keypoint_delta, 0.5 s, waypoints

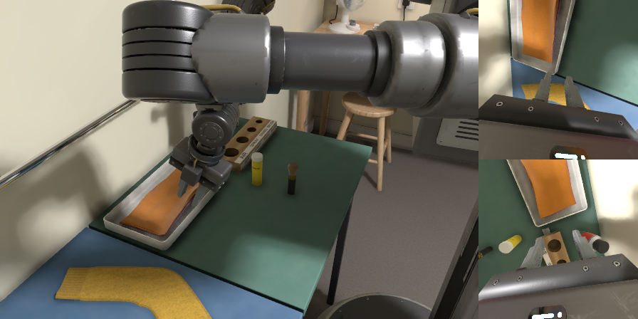R -67 529 955, -29 96 -8, -82 -20 53, 55. L -111 542 665, -32 93 16, 84 36 -41, 26. Base. Camera 685, -1 56 83, 100 1 0

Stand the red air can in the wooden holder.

R447505647516473421496503448 L500499500501501499501501499 B500500500
